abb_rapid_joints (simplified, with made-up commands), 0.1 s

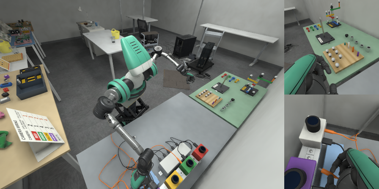R joints -34 129 20 71 -76 70 -47, 579 -545 969, 45 14 -88, -46 -81 -36, 1, tips 18 34 107, 19 55 109, 7 45 62, -10 43 56, -22 42 51. L joints 60 117 -55 131 -121 55 -69, 440 470 990, 44 -20 -88, -42 -91 -1, 14, tips 17 -27 107, 17 -68 108, 6 -43 74, -10 -40 66, -21 -39 59. Torso joints 212. Base. Camera 627 -661 1748, -44 60 -68, 79 61 2
T_ROB_R: MoveAbsJ [-33.8,129.4,19.9,71.1,-76.0,69.5,-46.6], v10, fine, tool0;
T_ROB_R: g_MoveTo 0.6;
T_ROB_R: Set_thumb [18.1,34.4,106.9];
T_ROB_R: Set_index [18.5,54.5,108.7];
T_ROB_R: Set_middle [6.6,45.4,62.3];
T_ROB_R: Set_ring [-10.4,42.9,55.7];
T_ROB_R: Set_little [-21.8,42.0,51.1];
T_ROB_L: MoveAbsJ [60.4,116.8,-54.5,130.7,-120.5,54.6,-69.1], v10, fine, tool0;
T_ROB_L: g_MoveTo 13.5;
T_ROB_L: Set_thumb [16.7,-27.0,106.5];
T_ROB_L: Set_index [17.3,-67.9,108.2];
T_ROB_L: Set_middle [6.0,-43.2,73.8];
T_ROB_L: Set_ring [-9.8,-40.0,66.5];
T_ROB_L: Set_little [-21.5,-39.4,59.0];
Set_torso [211.5];
Set_base [0.0,0.0,0.0];

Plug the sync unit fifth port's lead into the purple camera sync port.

T_ROB_R: MoveAbsJ [-33.8,129.4,19.9,71.0,-76.1,69.4,-46.6], v20, fine, tool0;
T_ROB_R: g_MoveTo 0.0;
T_ROB_R: Set_thumb [19.1,43.4,101.9];
T_ROB_R: Set_index [20.5,46.5,103.7];
T_ROB_R: Set_middle [6.6,45.4,62.2];
T_ROB_R: Set_ring [-10.6,43.0,55.4];
T_ROB_R: Set_little [-21.2,42.0,51.4];
T_ROB_L: MoveAbsJ [60.4,116.8,-54.5,130.7,-120.5,54.5,-69.1], v10, fine, tool0;
T_ROB_L: Set_thumb [16.8,-27.1,106.5];
T_ROB_L: Set_index [17.1,-68.1,108.2];
T_ROB_L: Set_middle [6.0,-43.2,74.0];
T_ROB_L: Set_ring [-9.8,-39.9,66.4];
T_ROB_L: Set_little [-21.5,-39.4,58.8];
Set_base [-0.1,-0.2,0.0];
